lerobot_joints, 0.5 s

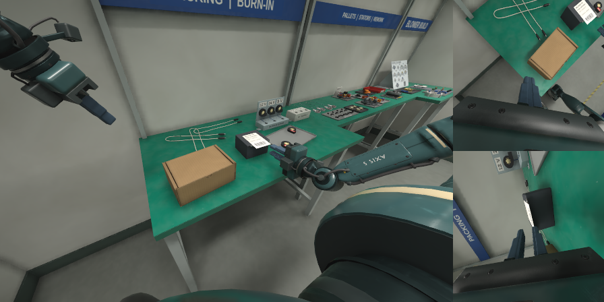R joints -5 112 -43 129 -53 -53 61, 437 -425 96, 99 -1 -15, -15 2 -99, 17. L joints 117 28 -90 83 -69 79 3, 522 45 291, 26 -37 -89, -82 -57 0, 0. Torso joints 306. Base. Head -28 36. Camera 107 -42 430, 72 -39 -58, -47 -88 0
{"right_j1.pos": -4.7, "right_j2.pos": 112.1, "right_j3.pos": -43.4, "right_j4.pos": 129.5, "right_j5.pos": -52.8, "right_j6.pos": -52.8, "right_j7.pos": 61.3, "right_grip.pos": 15, "left_j1.pos": 116.9, "left_j2.pos": 28.0, "left_j3.pos": -89.5, "left_j4.pos": 83.2, "left_j5.pos": -68.8, "left_j6.pos": 78.6, "left_j7.pos": 2.8, "left_grip.pos": 0, "t1.pos": 305.9, "forward.pos": 0.0, "left.pos": 0.0, "turn_left.pos": 0.0, "pan.pos": -28.3, "tilt.pos": 35.5}

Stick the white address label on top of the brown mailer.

{"right_j1.pos": -5.8, "right_j2.pos": 111.9, "right_j3.pos": -42.3, "right_j4.pos": 128.8, "right_j5.pos": -51.8, "right_j6.pos": -53.4, "right_j7.pos": 60.5, "right_grip.pos": 15, "left_j1.pos": 116.9, "left_j2.pos": 28.0, "left_j3.pos": -89.5, "left_j4.pos": 83.1, "left_j5.pos": -68.8, "left_j6.pos": 78.6, "left_j7.pos": 2.7, "left_grip.pos": 0, "t1.pos": 305.9, "forward.pos": 0.0, "left.pos": 0.0, "turn_left.pos": 0.0, "pan.pos": -28.2, "tilt.pos": 35.5}
